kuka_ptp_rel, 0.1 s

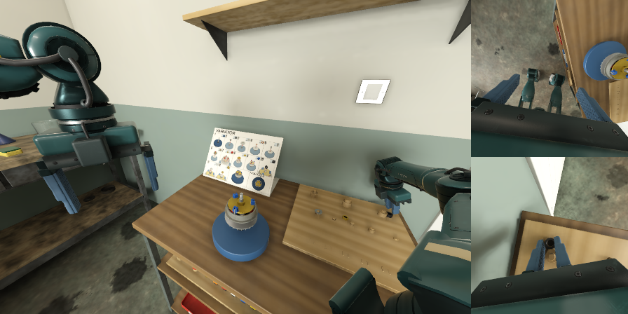R joints 106 87 -132 41 -94 68 84, 215 -841 54, -22 -35 -91, -82 57 -1, 19. L joints 123 17 -93 87 -59 98 -109, 416 24 332, 0 0 -100, 0 -100 0, 110. Torso joints 310. Base. Head -30 25. Camera 109 -46 511, 79 -45 -42, -50 -87 0

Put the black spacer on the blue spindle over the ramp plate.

R: PTP_REL {A1 -2.93, A2 -1.37, A3 -1.02, A4 -1.68, A5 3.70, A6 -1.94, A7 -0.56}
R: GRIP(32.2)
L: PTP_REL {A1 -0.02, A2 -0.04, A3 -0.01, A4 -0.07, A5 -0.01, A6 0.01, A7 -0.03}
